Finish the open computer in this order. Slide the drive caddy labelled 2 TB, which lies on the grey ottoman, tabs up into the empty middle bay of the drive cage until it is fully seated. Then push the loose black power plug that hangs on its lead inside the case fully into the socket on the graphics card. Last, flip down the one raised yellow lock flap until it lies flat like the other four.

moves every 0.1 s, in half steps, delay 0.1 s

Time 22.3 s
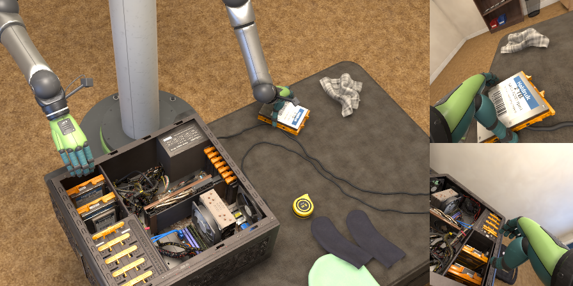C555 R430853481513597480551476418060t515509624i521584626m504584625r488585622l472587609e365815582 L580937594516598492456500410096t515521618i521386620m504386621r487386617l472388597e529826621

Lt500502498i500511504m500512503r500511503l500509506
Lt501505496i500511502m500511501r500510501l500508505
Lt500478506i500505501m500501500r500502500l500501501
Lt501450508i499512502m500504500
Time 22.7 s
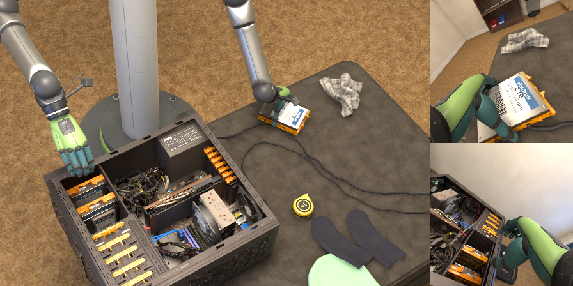C555 R430853481513597480551476418060t515509624i521584626m504584625r488585622l472587609e365815582 L580937595516598493456500410096t515523617i521400626m504401625r488400622l472401605e529826621

Lt503433503i499527502m500511500
Lt504435500i499532503m500516501r500509502l500501500
Lr501512502l500504502
Lt503437498r501511502l500502501
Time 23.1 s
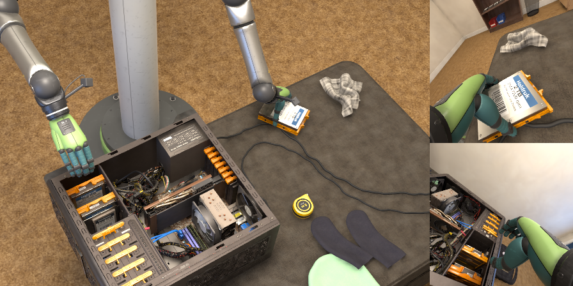C555 R430853481513597480551476418060t515509624i521584626m504584625r488585622l472587609e365815582 L579937594515598491455498410096t515515622i520397625m504397625r487397622l472399604e529826623

hold
Lt502437499i500533503m501516500
hold
L503502505
L503492505
L503478505t502438499l499501501
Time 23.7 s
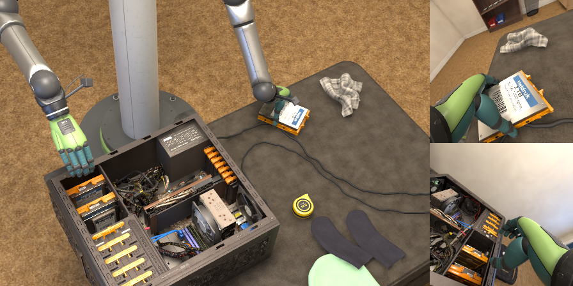C555 R430853481513597480551476418060t515509624i521584626m504584625r488585622l472587609e365815582 L579936594515598491455498411096t515515622i521397625m504398626r487398622l472399604e529826624

L502460502
L498444498
L496432497t500440499l499505502
L493428493
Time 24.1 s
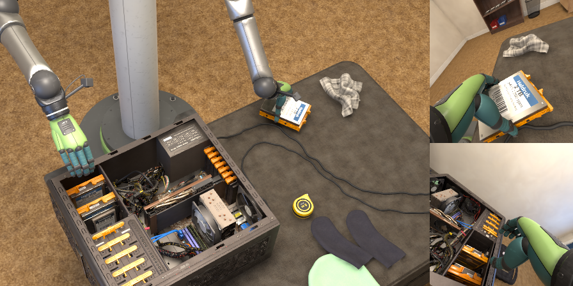C555 R430853481513597480551476418060t515509624i521584626m504584625r488585622l472587609e365815582 L579925594516598493456500410096t517514622i521396625m504397625r487397622l472399604e527826633

L491432491t499441499i500535502l499501500e500494540
L491442491l500499499
L493450491
L493458493t498442500
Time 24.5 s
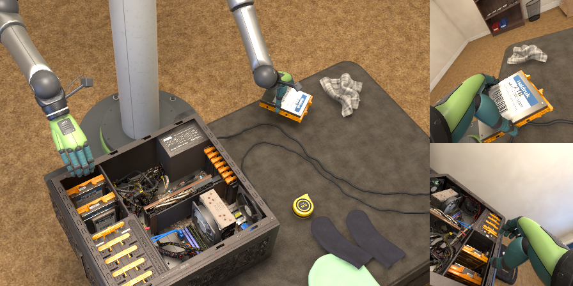C555 R430853481513597480551476418060t515509624i521584626m504584625r488585622l472587609e365815582 L578912592516598493456500410096t517514622i521396624m504397625r487397622l472399603e527825641

L495474495
hold
Lt498443500
hold
